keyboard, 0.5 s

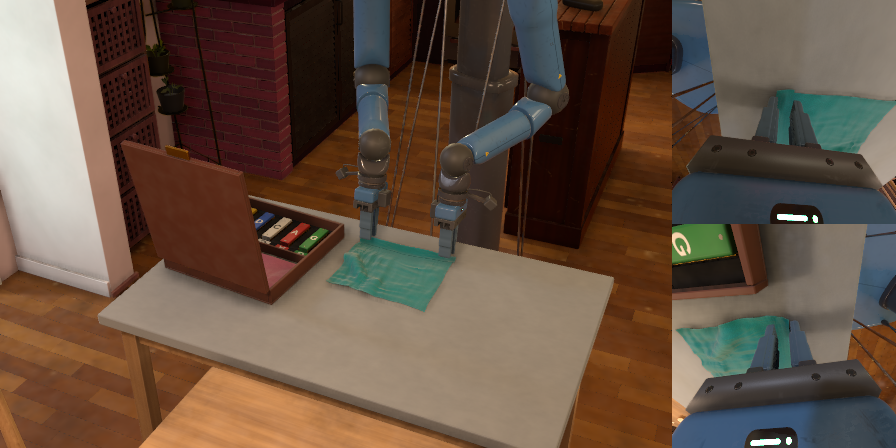R 55 1068 1728, -8 98 -16, 43 18 88, 20. L 238 1068 1641, -7 99 -16, -42 -17 -89, 20. Base. Camera 1875, -1 52 86, 100 2 0

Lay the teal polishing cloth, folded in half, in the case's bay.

R> a24 r38 s55 i7 l3 z16 L> a24 r39 s54 i7 l3 z16
